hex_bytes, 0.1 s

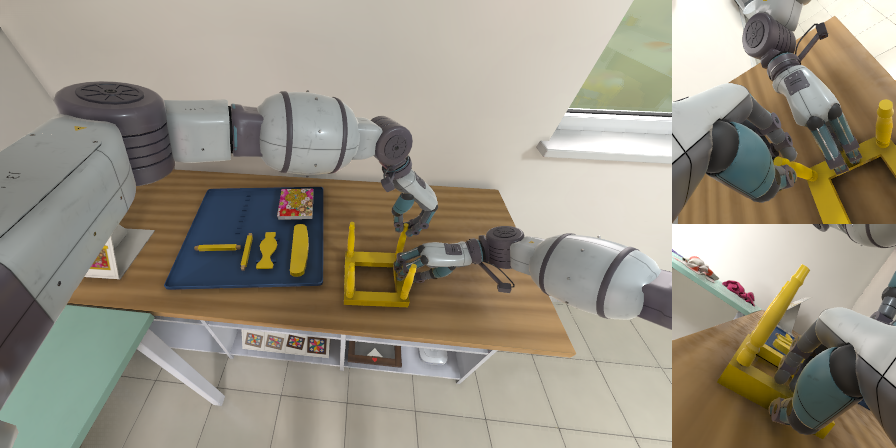R 196 651 431, -57 82 4, -82 -57 4, 19, tips 21 38 153, 30 77 154, 6 78 154. L 178 532 503, -18 98 0, -98 -18 -1, 1, tips 22 -49 152, 33 -74 154, 9 -67 153. Base. Head 6 46. Camera 686, 0 72 69, 100 0 0

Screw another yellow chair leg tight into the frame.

800800800800800800DE38008008008008008008008008007F57FA7F87F97AE9DAFFF800800800800800800800800800800800800800800
